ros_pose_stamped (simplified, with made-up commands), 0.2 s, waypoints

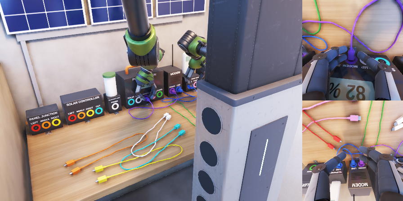R 418 -251 133, 17 -1 -99, 0 100 0, 31, tips 0 -24 145, 12 23 146, -12 23 147. L 542 -42 54, 6 -10 -99, 8 99 -9, 24, tips 0 20 144, 12 -22 147, -12 -21 147. Base. Camera -451 439 584, 80 -40 -45, -47 -88 -4
right_pose: {position: {x: 0.4182, y: -0.2512, z: 0.1325}, orientation: {x: 0.002, y: 0.996, z: -0.003, w: 0.086}}
right_gripper: {position: 0.0305}
right_thumb: {thumb_x: 0.0000, thumb_y: -0.0245, thumb_z: 0.1455}
right_index: {index_x: 0.0115, index_y: 0.0230, index_z: 0.1465}
right_middle: {middle_x: -0.0115, middle_y: 0.0232, middle_z: 0.1467}
left_pose: {position: {x: 0.5418, y: -0.0422, z: 0.0544}, orientation: {x: 0.038, y: 0.998, z: -0.048, w: 0.031}}
left_gripper: {position: 0.0245}
left_thumb: {thumb_x: 0.0000, thumb_y: 0.0200, thumb_z: 0.1444}
left_index: {index_x: 0.0115, index_y: -0.0216, index_z: 0.1468}
left_middle: {middle_x: -0.0115, middle_y: -0.0214, middle_z: 0.1467}
base: {forward: 0.0000, left: 0.0000, turn_left: 0.000}

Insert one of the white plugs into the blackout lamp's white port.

right_pose: {position: {x: 0.4185, y: -0.2453, z: 0.1331}, orientation: {x: 0.001, y: 0.996, z: 0.001, w: 0.085}}
right_gripper: {position: 0.0313}
right_thumb: {thumb_x: 0.0000, thumb_y: -0.0247, thumb_z: 0.1452}
right_middle: {middle_x: -0.0115, middle_y: 0.0234, middle_z: 0.1467}
left_pose: {position: {x: 0.5154, y: -0.0100, z: 0.0741}, orientation: {x: 0.169, y: 0.984, z: -0.041, w: 0.027}}
left_gripper: {position: 0.0289}
left_thumb: {thumb_x: 0.0000, thumb_y: 0.0228, thumb_z: 0.1447}
left_index: {index_x: 0.0115, index_y: -0.0227, index_z: 0.1468}
left_middle: {middle_x: -0.0115, middle_y: -0.0228, middle_z: 0.1468}
base: {forward: 0.0001, left: 0.0008, turn_left: 0.000}
